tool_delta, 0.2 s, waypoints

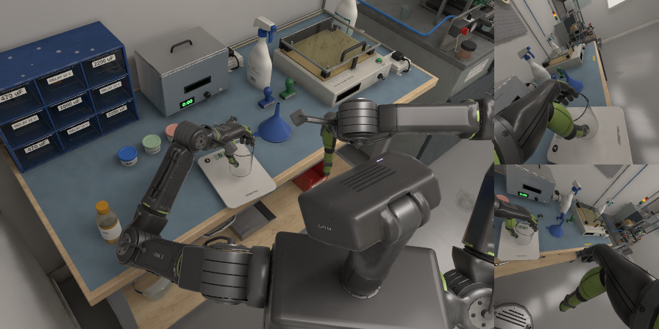R 214 687 638, 0 100 0, 10 0 99, 96, tips 15 -12 123, 21 106 124, 4 106 125, -13 107 122, -28 104 102. L 31 879 796, 35 94 6, -51 24 -83, 64, tips 15 -9 124, 21 -88 125, 4 -88 125, -13 -83 122, -27 -85 109. Camera 1004, 4 76 65, 100 -5 0

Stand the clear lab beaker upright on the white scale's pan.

R500500500500500500500 L497503515500500500485t500477497i499511500m500508499r500502500
